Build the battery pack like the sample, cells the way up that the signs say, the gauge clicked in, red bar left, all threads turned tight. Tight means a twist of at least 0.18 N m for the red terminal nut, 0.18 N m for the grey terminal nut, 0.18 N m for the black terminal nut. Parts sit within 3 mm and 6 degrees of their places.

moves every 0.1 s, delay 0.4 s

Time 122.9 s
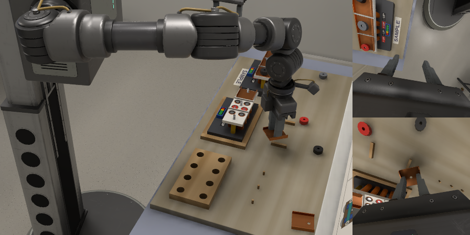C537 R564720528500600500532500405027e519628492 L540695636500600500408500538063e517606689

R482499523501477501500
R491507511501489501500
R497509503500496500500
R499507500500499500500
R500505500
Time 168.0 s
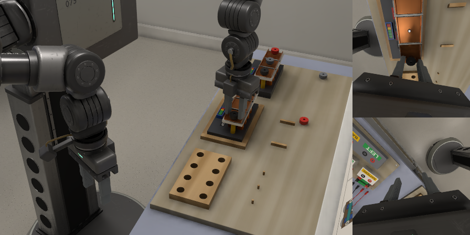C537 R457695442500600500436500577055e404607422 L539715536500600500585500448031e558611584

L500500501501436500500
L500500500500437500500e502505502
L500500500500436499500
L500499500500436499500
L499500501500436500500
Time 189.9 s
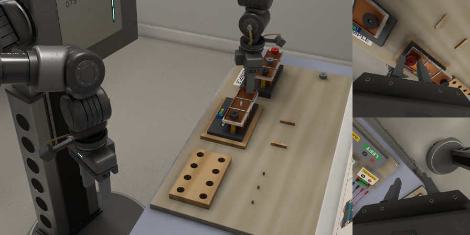C537 R457695442500600500436500577055e404607422 L552714569500600500511500401031e563615621

L500500501500437500500
L500500501500437500500
L500500500500437500500
L500500500500436500500e500501499
L500500500500436500500
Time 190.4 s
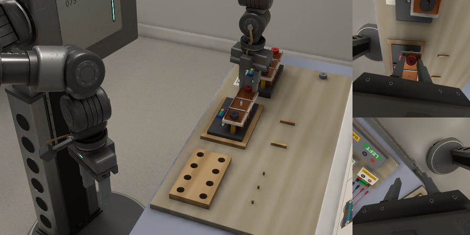C537 R457695442500600500436500577055e404607422 L552714569500600500591500458031e564616621

L500500500500436500500
L499500500500437500500
L500500500501437500500e501501500
L500500500501437500500
L500500500501437500500
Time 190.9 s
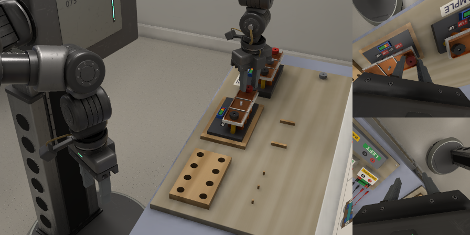C537 R457695442500600500436500577055e404607422 L552714569500600500581500558031e564617622

L499500500500437500500e500502501
L500500501500437499500
L500499501500437499500
L500499500500437500500
L500500500500437500500e500501499
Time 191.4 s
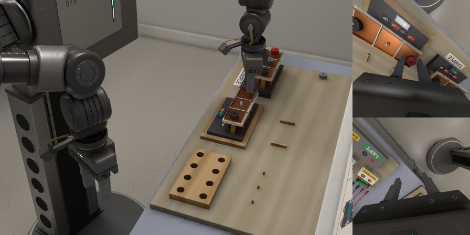C537 R457695442500600500436500577055e404607422 L552714569500600500489500599031e564619622

L500500500500437500500
L499500500500437500500
L499500500500437500500
L500500500500436500500e500502499
L500500500500441500488
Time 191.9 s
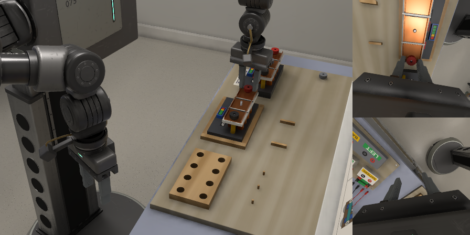C537 R457695442500600500436500577055e404607422 L552714569500600500408500540031e565620623

L500500499500461500500
L500500500500482500500
L500500500500496500492
L500500500500504500500
L500500500500524500500
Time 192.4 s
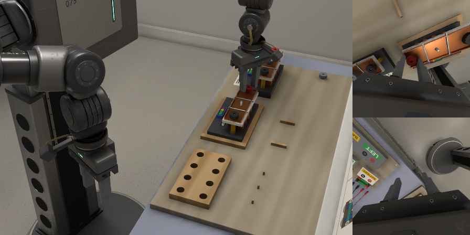C537 R457695442500600500436500577055e404607422 L552714569500600500420500440031e565621623

L500500500500546500504e500496501
L500500500500559500500
L500500500500563500500
L500500500500563500500e500497501
L500500500500563500500
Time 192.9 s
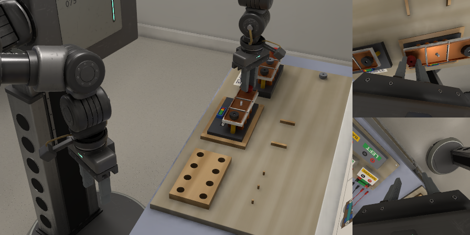C537 R457695442500600500436500577055e404607422 L552714569500600500423500436023e565622623

L500500500500564500500
L500500500500563501500e499495498
L500500500500563501500
L500500500500563500500
L500500500500564500500
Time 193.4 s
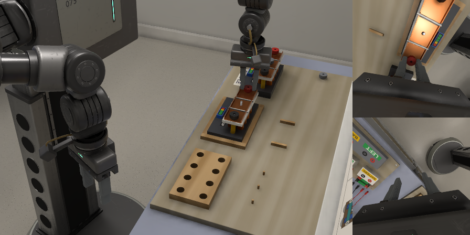C537 R457695442500600500436500577055e404607422 L552714569500600500405500532023e565620623

L500500500500563500500e499496497
L500500500500563500500
L500500500500563500500
L500500500500563500500
L500500500500563500500e500496500
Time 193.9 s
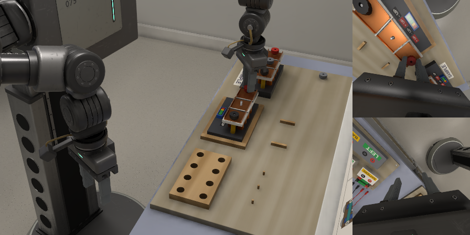C537 R457695442500600500436500577055e404607422 L552714569500600500482500598023e564619623

L500500500500564500500
L500500500500563500500
L500500500500564500500e499496498
L500500500500563500500
L500500500500564500500
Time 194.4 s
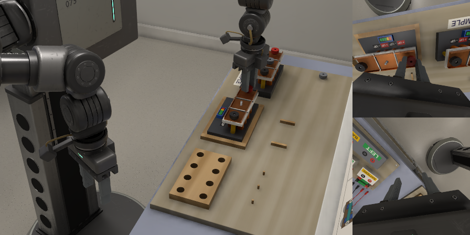C537 R457695442500600500436500577055e404607422 L552714569500600500577500564023e564618622

L500500500500563500500
L500500500500564500500e499496498
L500500500500563501500
L500500500500564500500
L500500500500559500500
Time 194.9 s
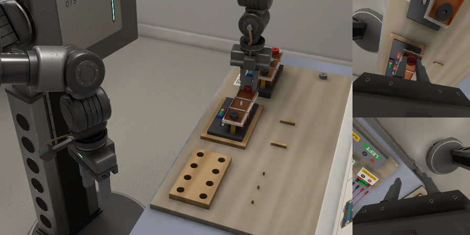C537 R457695442500600500436500577055e404607422 L552714569500600500594500465023e564616621

L500500500500540500500e499496498
hold
L500500500500504500500
hold
hold
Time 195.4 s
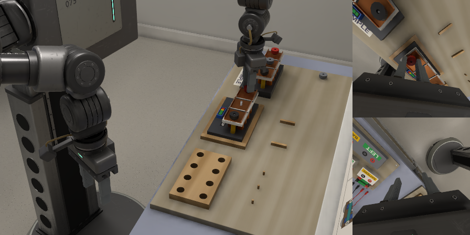C537 R457695442500600500436500577055e404607422 L552714569500600500516500401023e564616621

L500500500500500500510
L500500500500500500508
hold
hold
L500500500500487500500
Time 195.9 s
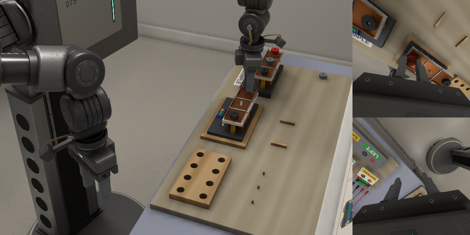C537 R457695442500600500436500577055e404607422 L552714569500600500501500400023e563614620

L500500500500465500500
L500500500500446500500
L500500501500438500500e500502500
L500500500500437500500
L500499500500437500500
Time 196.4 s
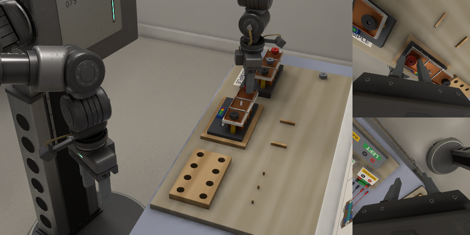C537 R457695442500600500436500577055e404607422 L552714569500600500505500400031e563615620

L500499500500436500500
L500500500500437500500e500501500
L500501500500437500500
L500500500500437500500
L500500501500437500500
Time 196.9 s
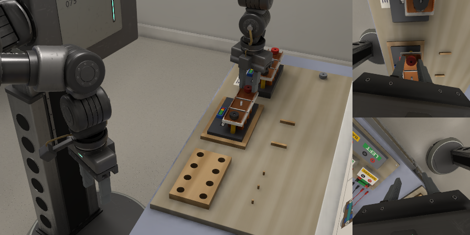C537 R457695442500600500436500577055e404607422 L552714569500600500586500448031e564616621

L500500500500437499500e501503501
L500500501500437499500
L499499500500438500500e500500499
L499500500500437500500
L500500500500437500500
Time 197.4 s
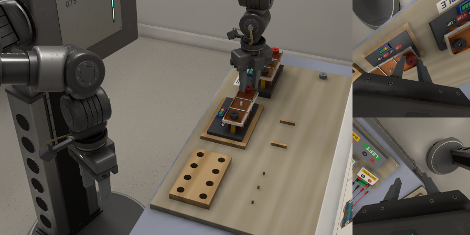C537 R457695442500600500436499577055e404607422 L552714569500600500587500550031e564618622

L500500500500437500500e500502500
L500500500500437500500
L500499500500436500500
L500500500500437500500
L500500500500437500500e500501500
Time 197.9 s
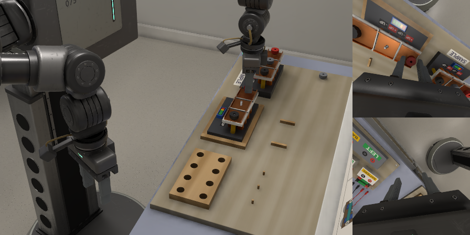C537 R457695442500600500436500577055e404607422 L552714569500600500500500600031e564619622

L500500500500436500500
L500500500500436500500
L499500500500436500500e501502502
L500500500500437500500
L500500500500437500500
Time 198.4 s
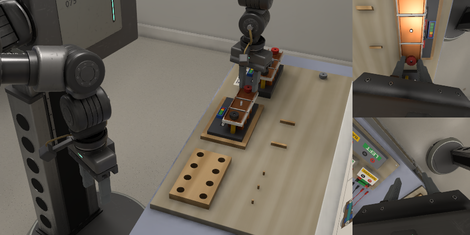C537 R457695442500600500436500577055e404607422 L552714569500600500413500549031e565621623

L500500500500449500487
L500500500500472500500
hold
hold
L500500501500500500500
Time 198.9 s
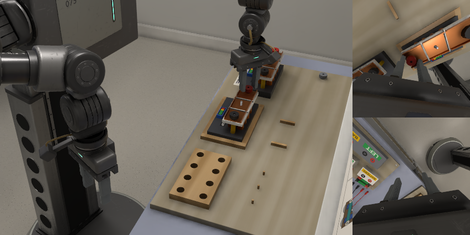C537 R457695442500600500436500577055e404607422 L552714569500600500415500448031e565622623

hold
L500500501500513500493e499496498
L500500501500535500504
L500500501500554500500
L500500501500562500500e499497498
L500500501500563500500
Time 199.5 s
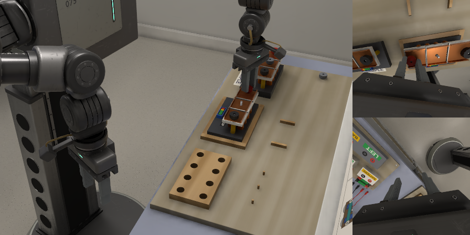C537 R457695442500600500436500577055e404607422 L552714569500600500430500429023e565623623

L500500501500563500500
L500500501500563500500e499497497
L500500501500563500500
L500500501500564500500
L500500501500563500500
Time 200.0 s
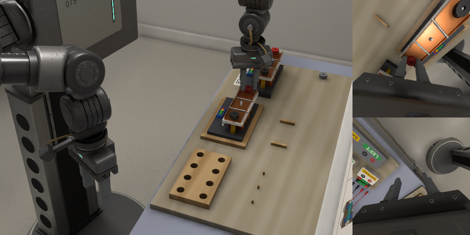C537 R457695442500600500436499577055e404607422 L552714569500600500400500502023e565621623

L500500501500563500500e499496498
L501500500500563500500
L501500500500563500500
L501500500500563500500e500496499
L501500500500564500500
